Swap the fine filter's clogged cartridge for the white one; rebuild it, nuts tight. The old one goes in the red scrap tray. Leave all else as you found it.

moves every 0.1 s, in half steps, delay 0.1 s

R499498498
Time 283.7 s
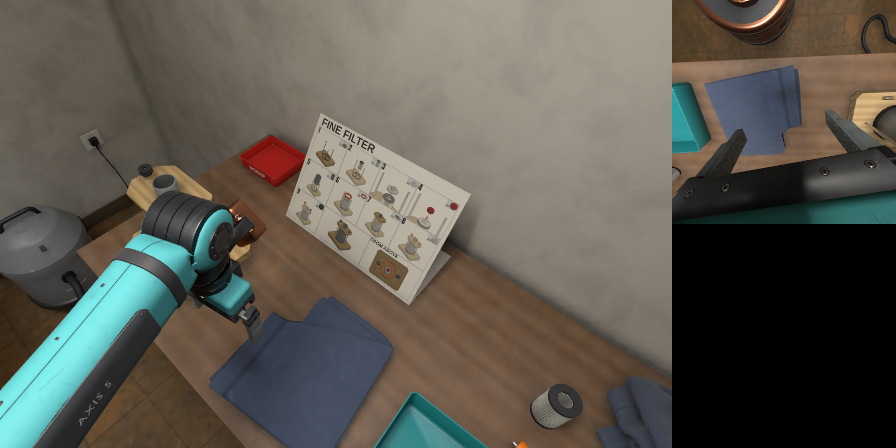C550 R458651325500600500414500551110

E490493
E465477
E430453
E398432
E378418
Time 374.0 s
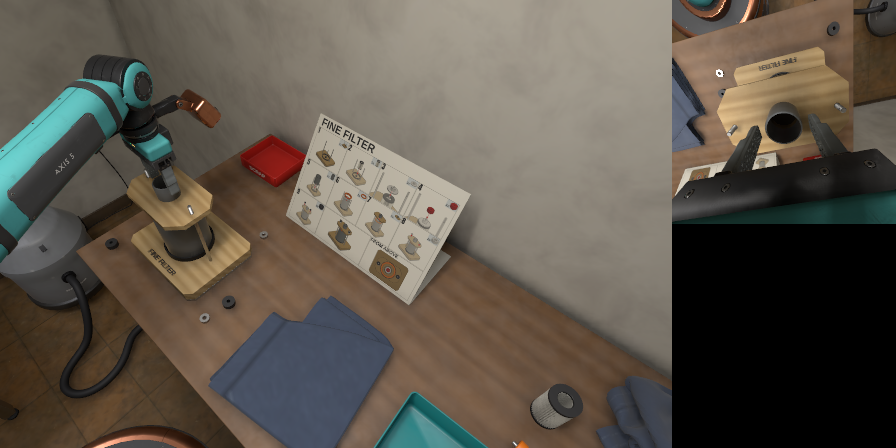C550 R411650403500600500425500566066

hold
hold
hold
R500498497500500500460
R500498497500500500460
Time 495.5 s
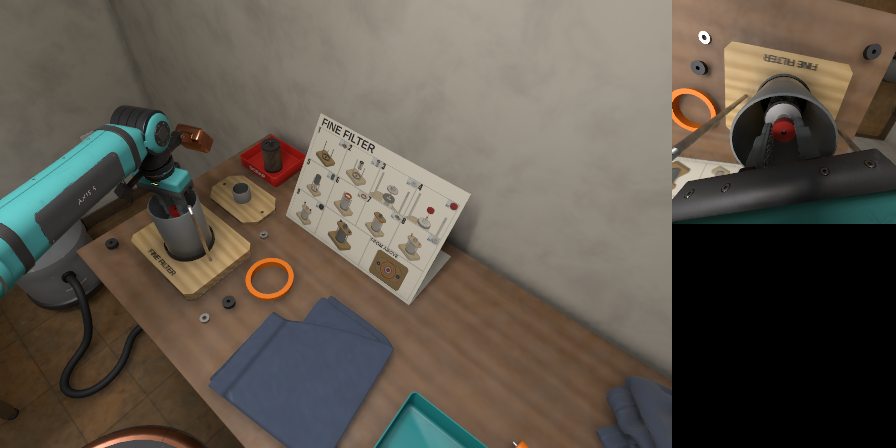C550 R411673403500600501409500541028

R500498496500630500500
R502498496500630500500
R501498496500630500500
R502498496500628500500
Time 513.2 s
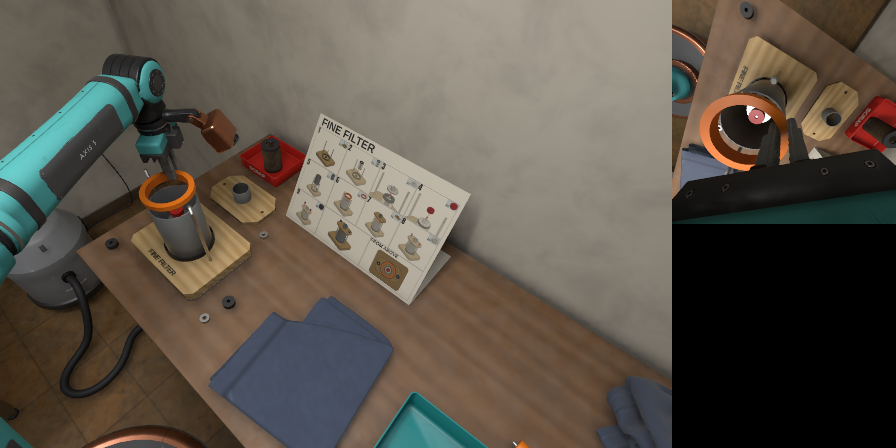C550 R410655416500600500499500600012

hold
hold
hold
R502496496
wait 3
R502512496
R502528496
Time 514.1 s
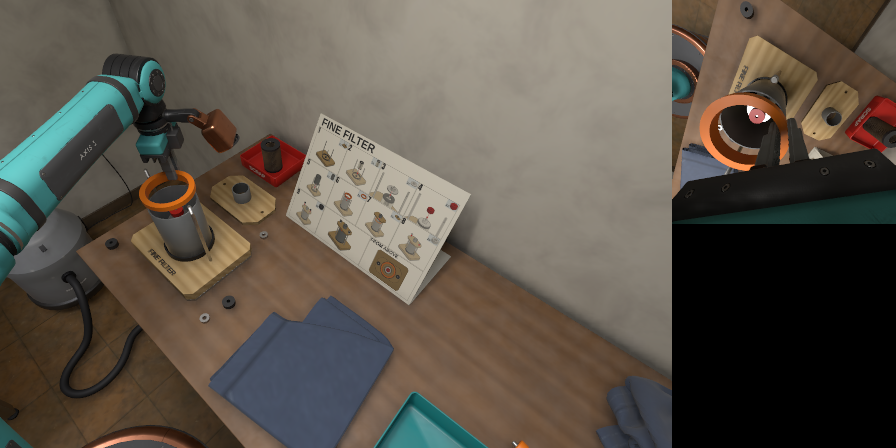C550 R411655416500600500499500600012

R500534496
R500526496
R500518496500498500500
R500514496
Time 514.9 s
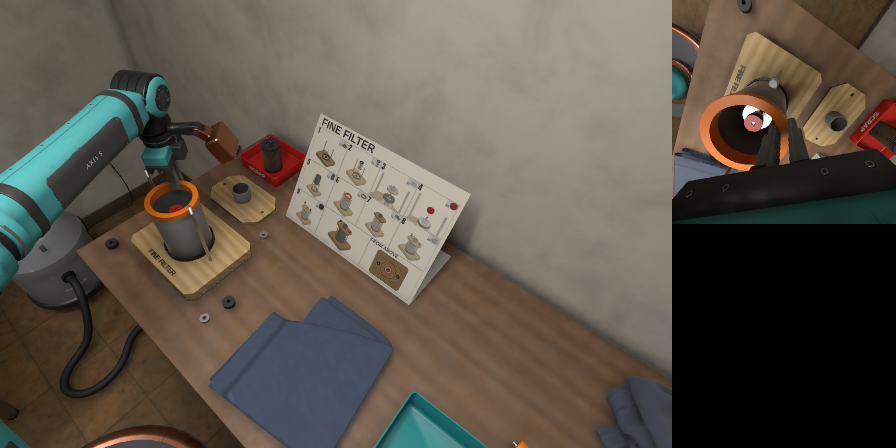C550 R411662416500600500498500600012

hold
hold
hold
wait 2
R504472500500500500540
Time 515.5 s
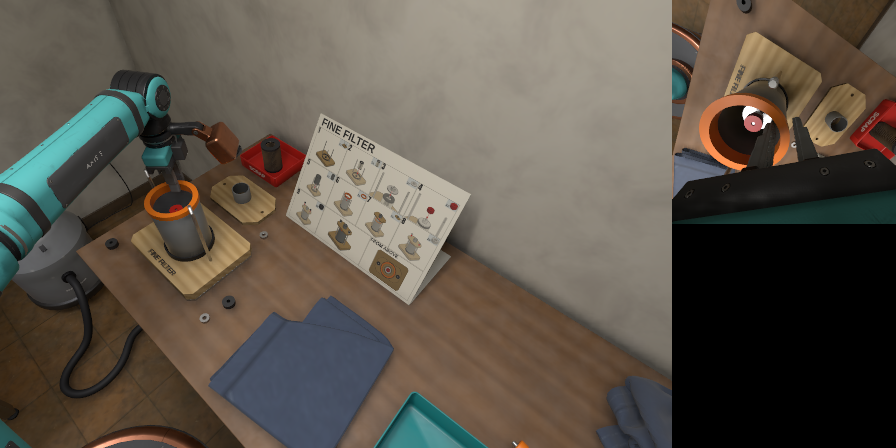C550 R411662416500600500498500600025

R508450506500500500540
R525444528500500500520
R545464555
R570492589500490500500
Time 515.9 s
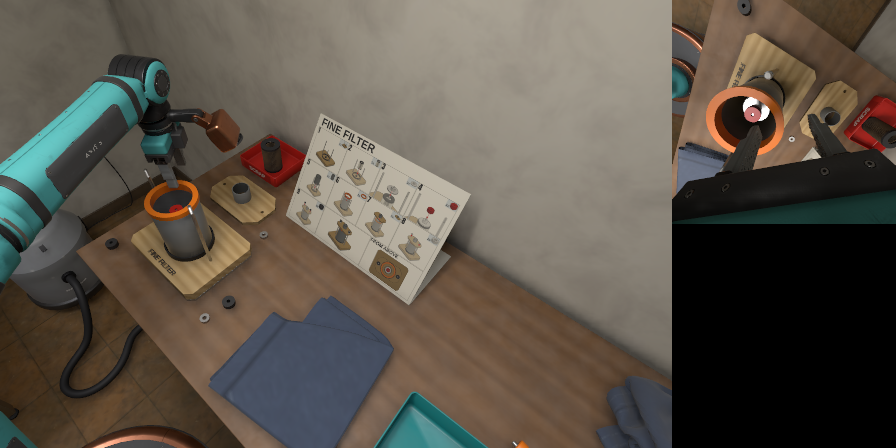C550 R413655418500600500498500600066

R584516610500478500500
R590546613500456500500
R584574606500436500500
R569606583502424500500
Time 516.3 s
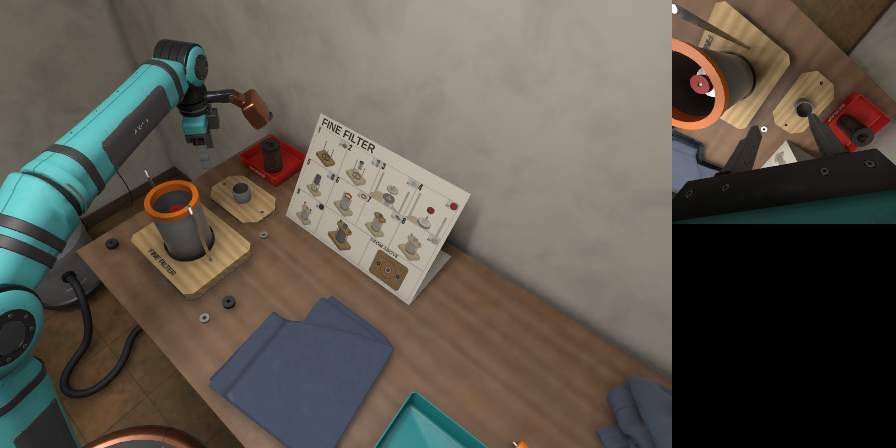C550 R428659438500600499481501598066

R549626560502422500500
R527632530502430501500
R512618511503440499500
R503588500503456500500
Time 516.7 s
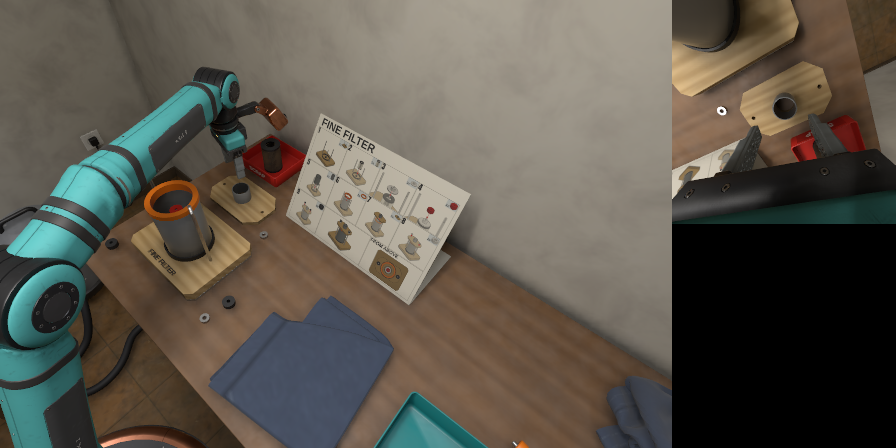C550 R436681448500600499439500579066

R500556497501472498500
R501528499500486500500
R501514499500492500500
hold
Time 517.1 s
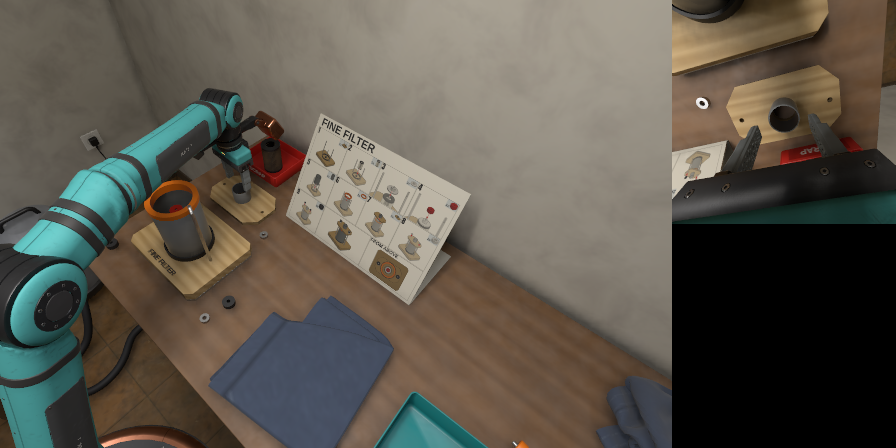C550 R436691448500600499426500567066

R500500497
hold
hold
R500522497500498500500
R500544497
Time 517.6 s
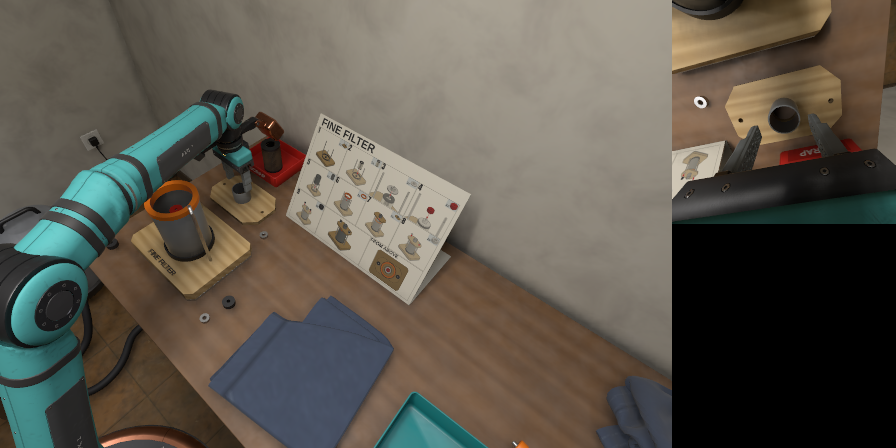C550 R436692448500600500425500566066

R500558497
R500550497
R499530496
hold
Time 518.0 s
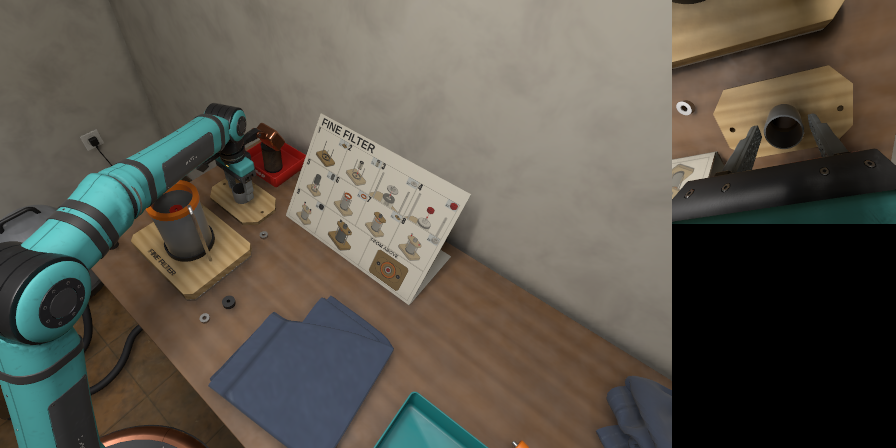C550 R436702448500600499425501566066

R500500497
hold
hold
R502496499500500500460
R500496497500500500460
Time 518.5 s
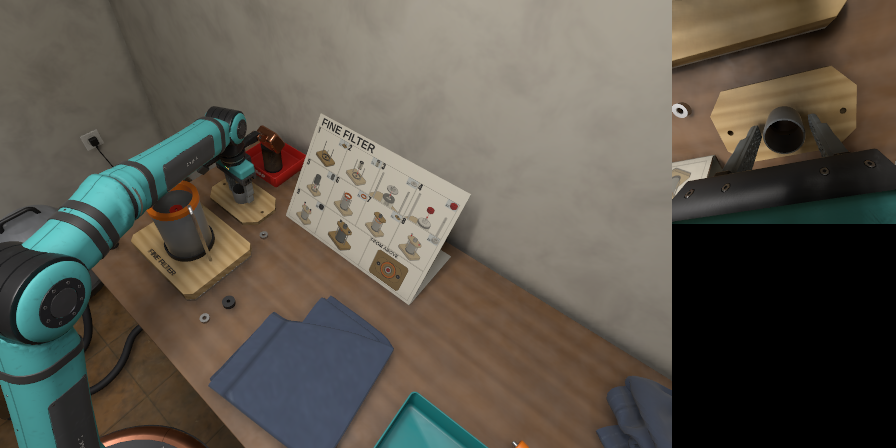C550 R436703448500600499425500566066

R500496497501500502460
R500498497503500500490
R500498497502500499490
R500498497500500500490
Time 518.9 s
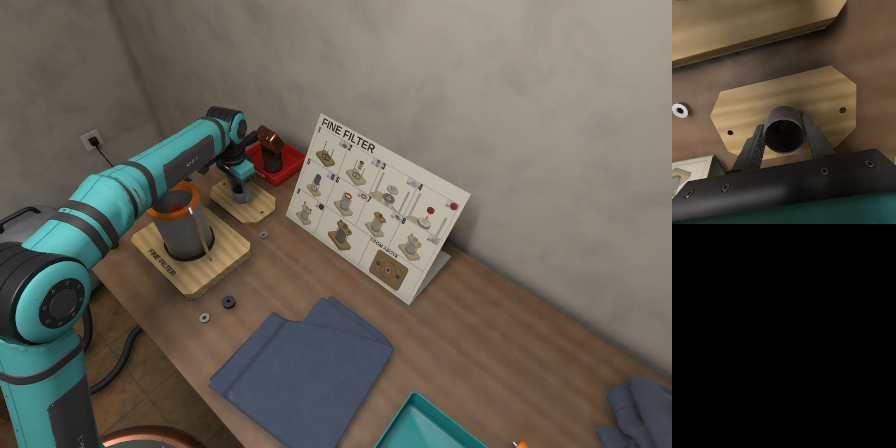C550 R436703448500600500425500566049

hold
hold
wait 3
R502468499
R500434497
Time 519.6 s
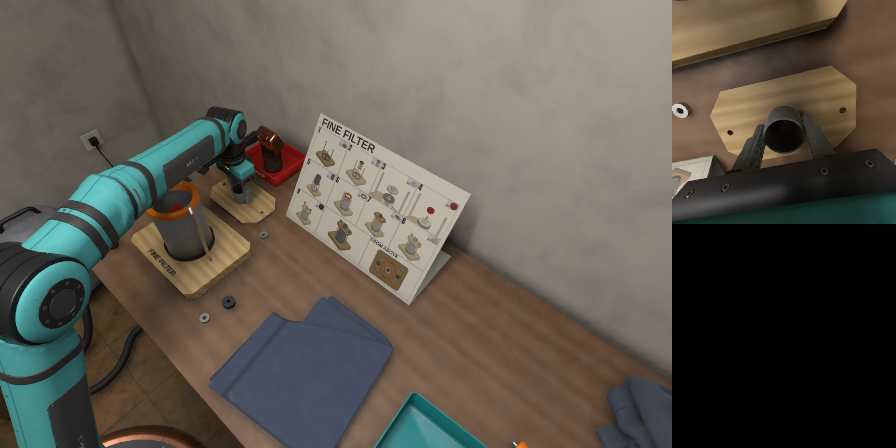C550 R436703448500600500425500566049

R499388496
R496362490
R491348481
R485348468
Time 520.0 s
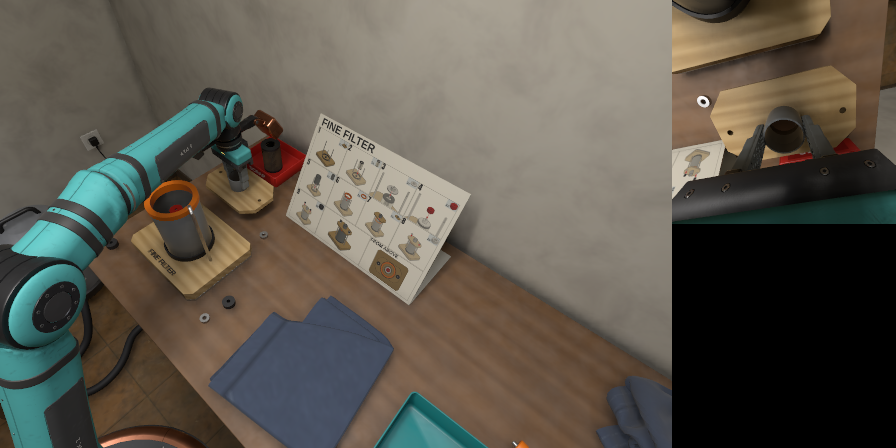C550 R436687448500600500425500566049

R476352452
R469360437
R459372419500502500500
R454384408
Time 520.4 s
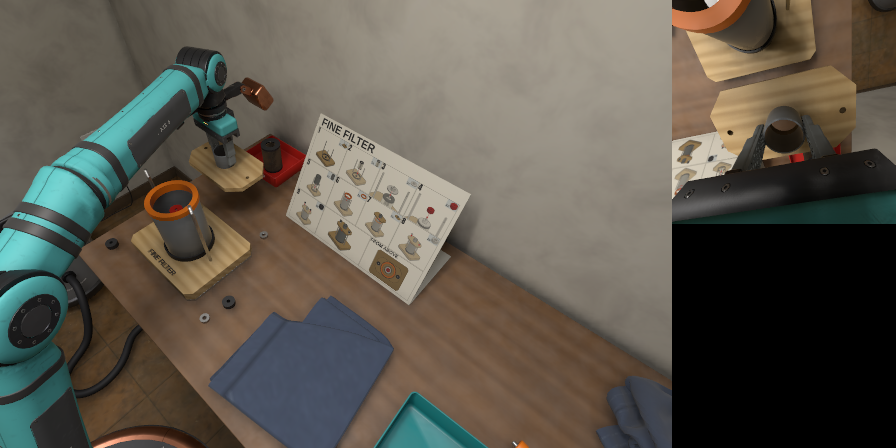C550 R432661440500600500425500566049

R455402409
R461422420
R472448444
R481466463
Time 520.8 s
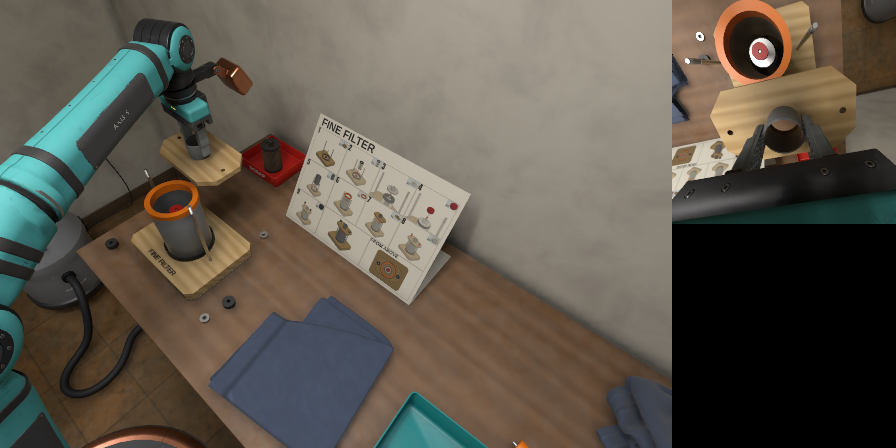C550 R424642425500600500425500566049

R490480480
R495488488
R499492493
hold
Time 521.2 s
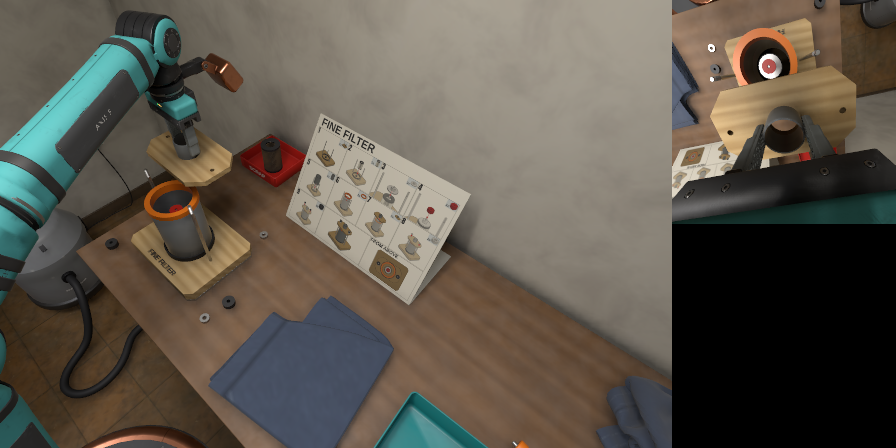C550 R421638420500600500425500566049

hold
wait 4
R485498471
R468498446
R454498421
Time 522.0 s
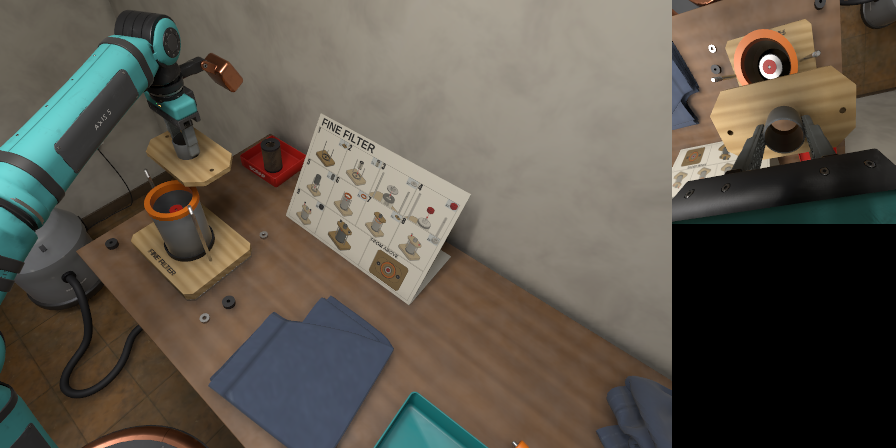C550 R421638419500600500425500566049

R452498419
R463500434500498500500
R474498456
R486498475
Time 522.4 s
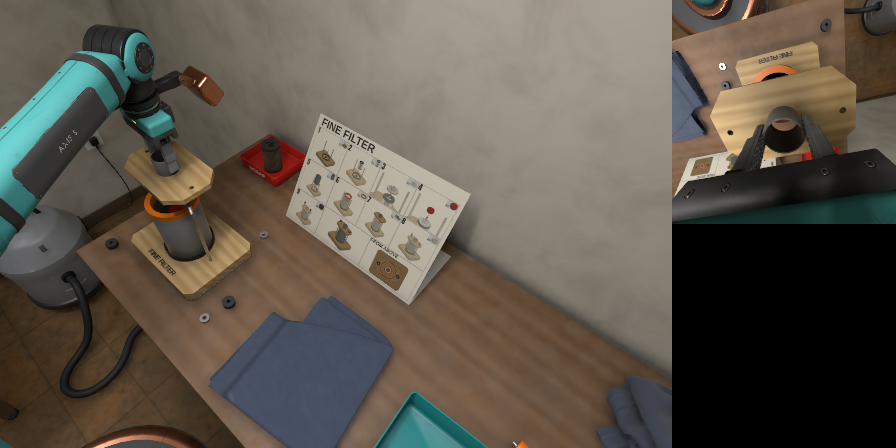C550 R413639406500600500425500566049

R494502487
R498514491
R498528494
R499532496
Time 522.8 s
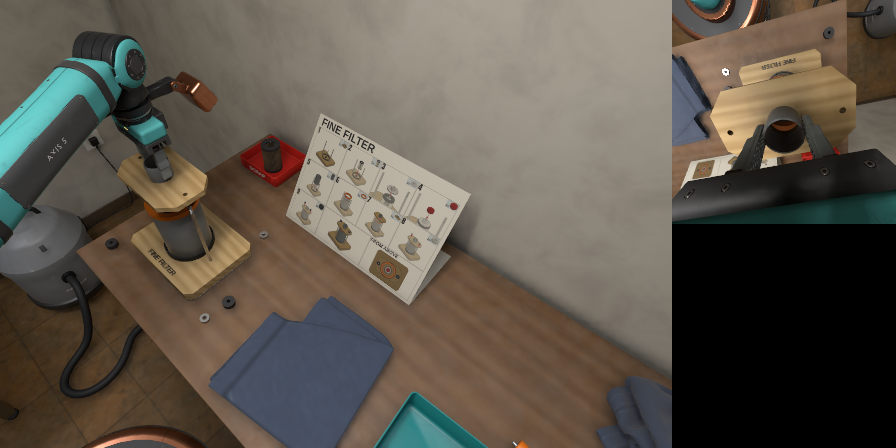C550 R411640403500600500425500566049

R500528497
R500520497
R500520497
R500518497
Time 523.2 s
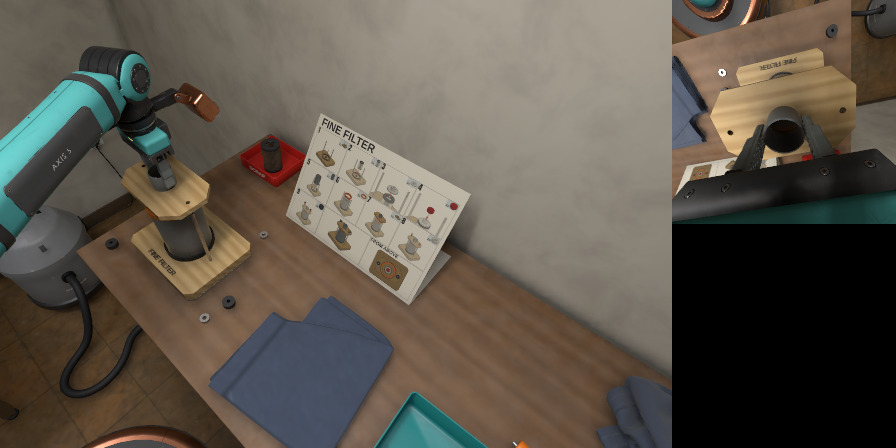C550 R411646403500600500425500566049

R500518497
R500518497
R500518497
R500518497
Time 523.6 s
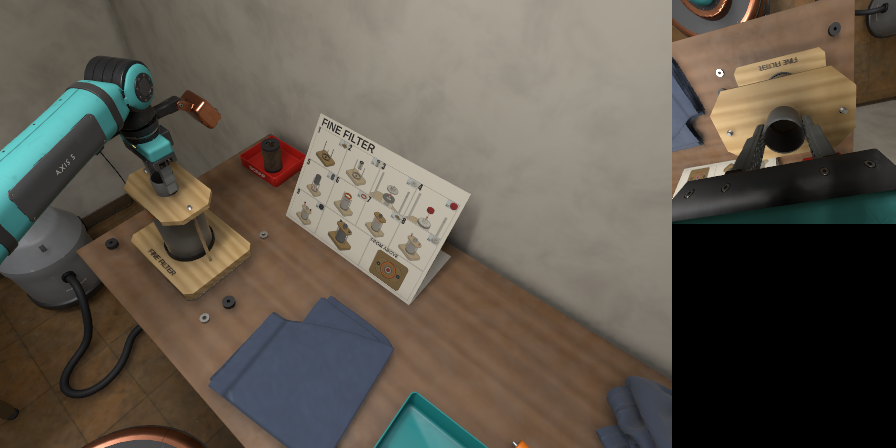C550 R411650403500600500425500566049

R500516497
R500510497
hold
hold
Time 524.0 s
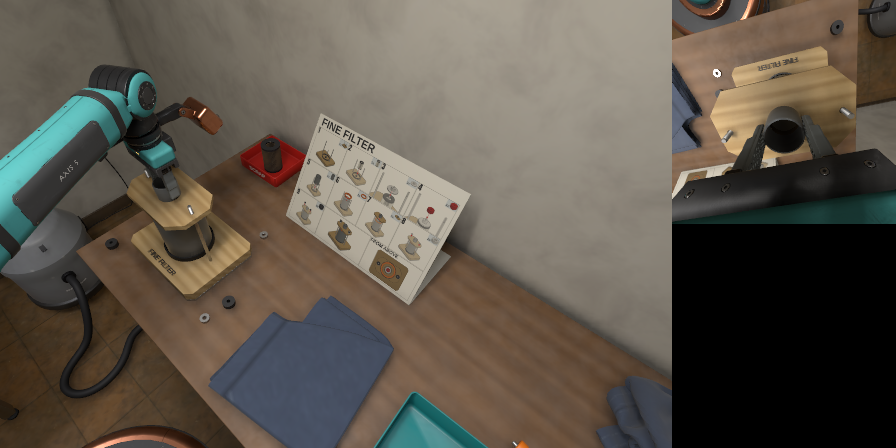C550 R411653403500600500425500566049

R500498500500500500513
hold
hold
R500498497
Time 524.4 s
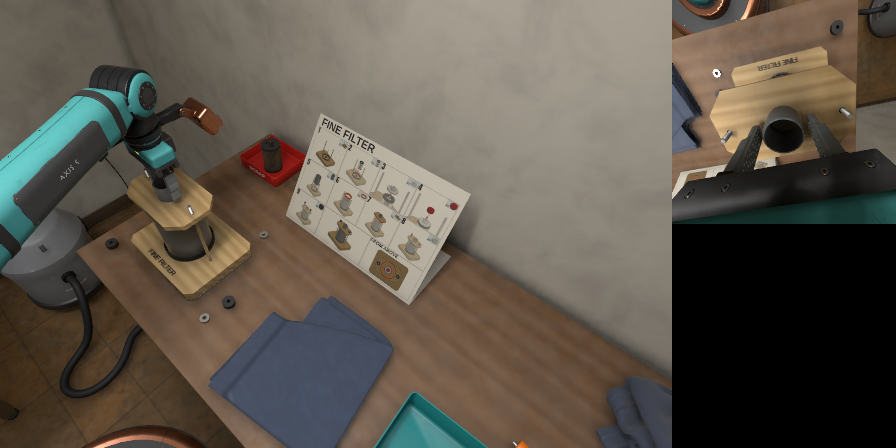C550 R411653403500600500425500566062

hold
hold
R500468497
R503438497
R514420501
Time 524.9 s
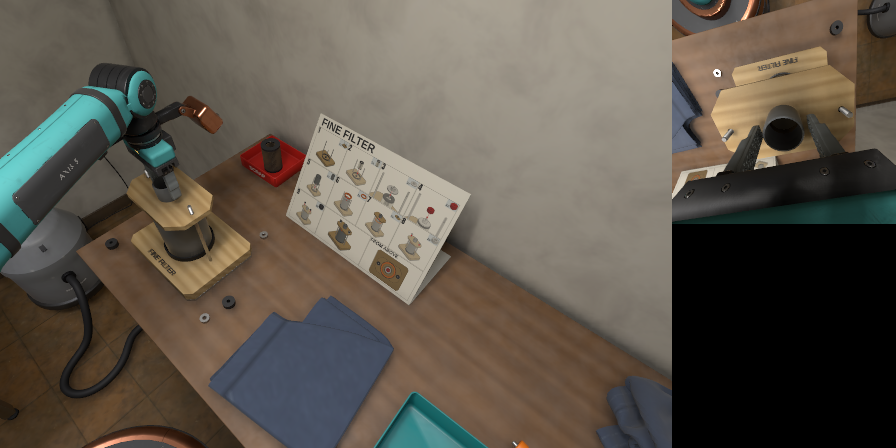C550 R411651403500600500425500566062

R529432506
R560470514
R586512523
R610554529500494500500
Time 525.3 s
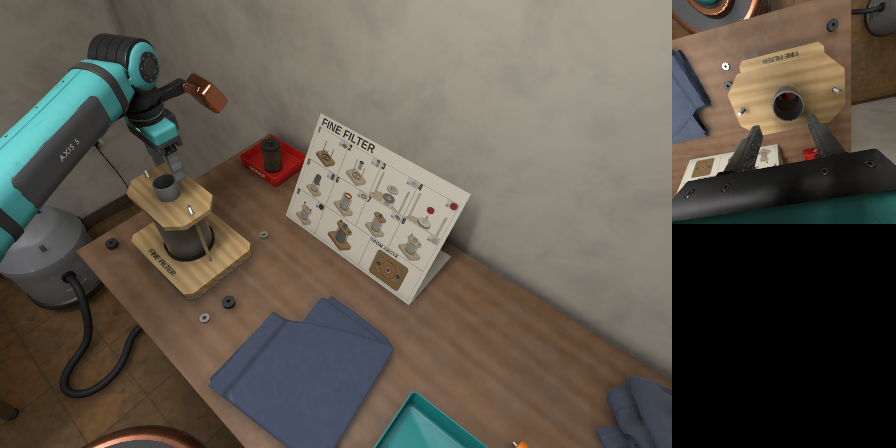C550 R418641405500600500425500566062

R618578532500484500500
R618596530502466499500
R611606529502450499500
R598620523502438499500
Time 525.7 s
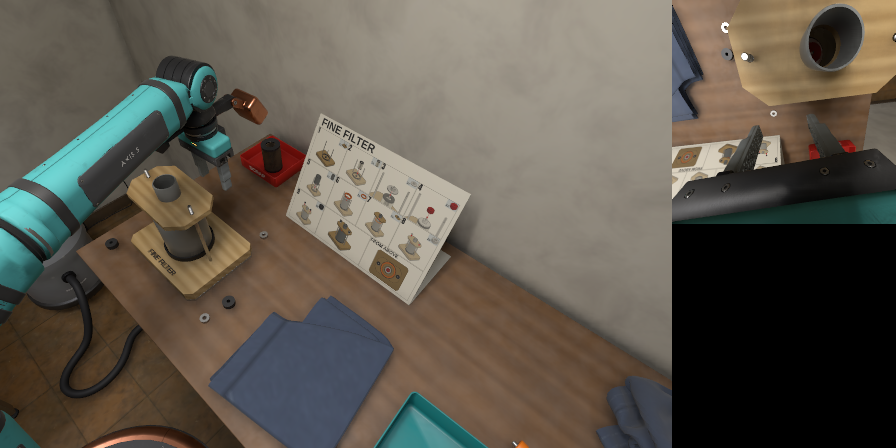C550 R438656411500600500417500555062

R584630520500434500500
R562640515500434500500
R544644512502436499500
R524636505502442500500
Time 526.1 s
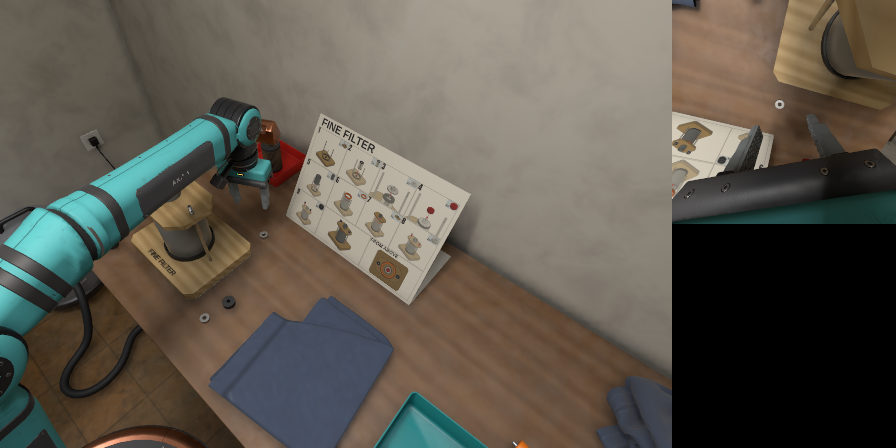C550 R453680415499600499402499518062

R510616501502450498500
R502580498500466498500
R500550498500478500500
R500526498502488500500
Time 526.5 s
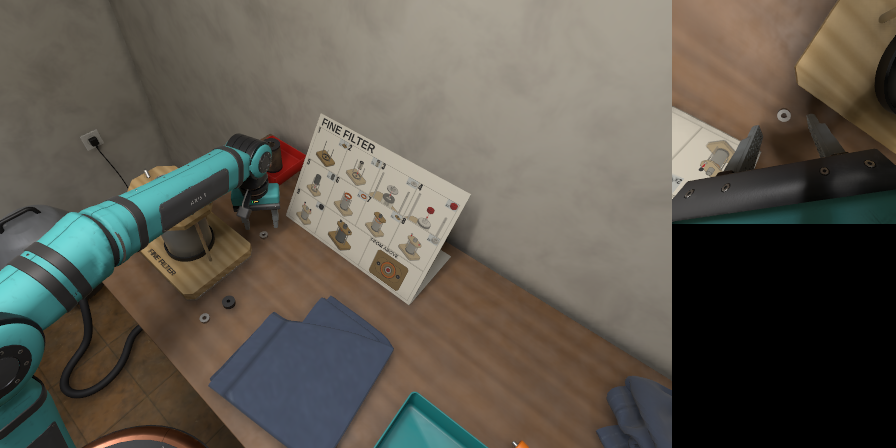C550 R455700415500600500401500489062

R500514498502494500500
R498504498
hold
hold
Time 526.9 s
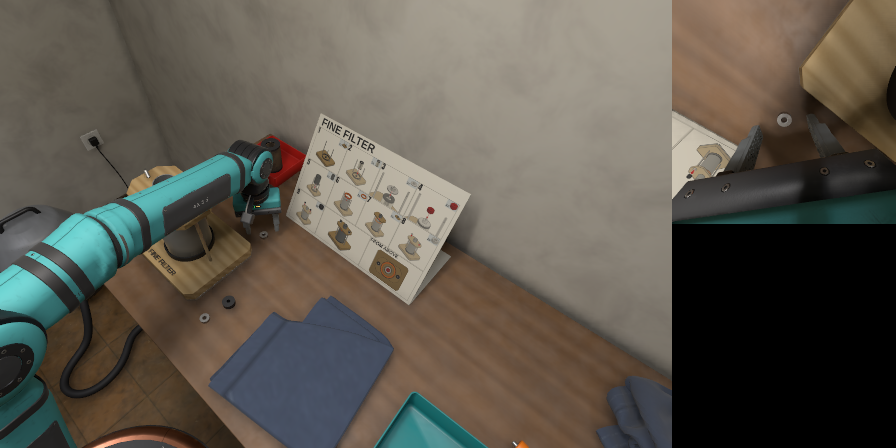C550 R455702415500600500401500485062

hold
hold
hold
R498498500
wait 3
R498510498500500500474
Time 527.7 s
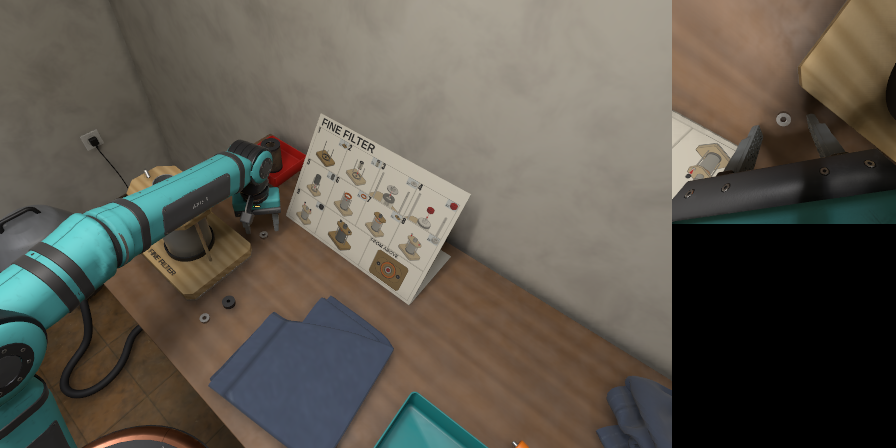C550 R455703416500600500401500485062

R498524498
R498532498
R500528498
R500518498
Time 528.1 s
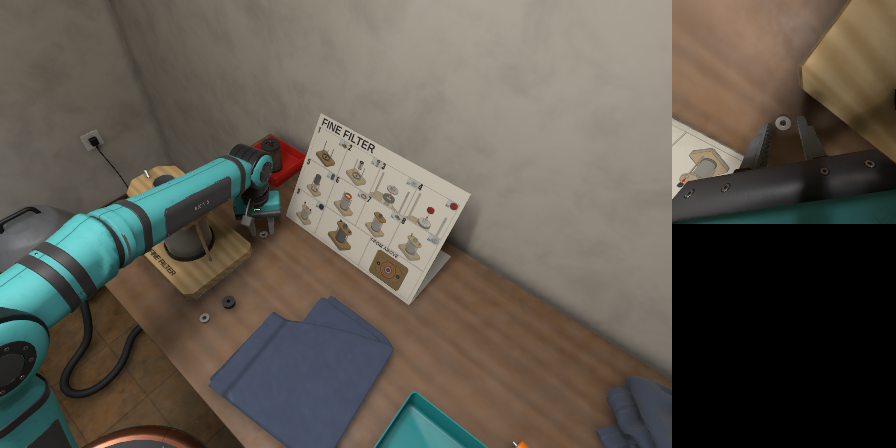C550 R455706416500600500401500485036

hold
hold
hold
R498496498500500500464
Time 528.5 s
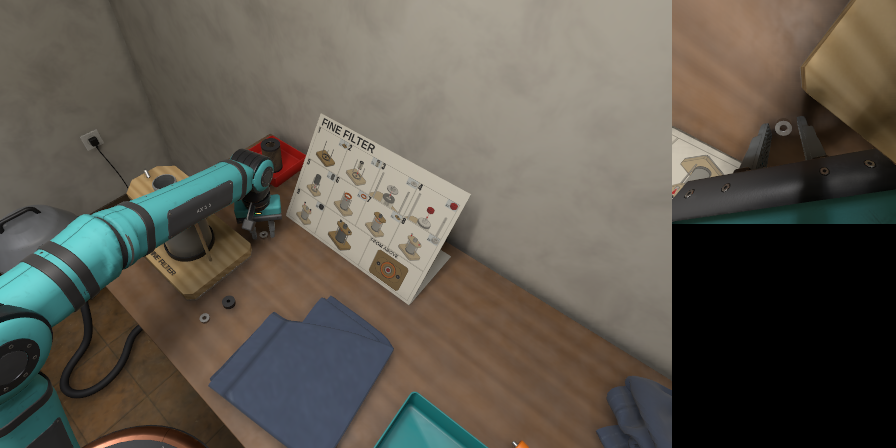C550 R455709415500600500401500485036

hold
hold
hold
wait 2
R500468498500492500500
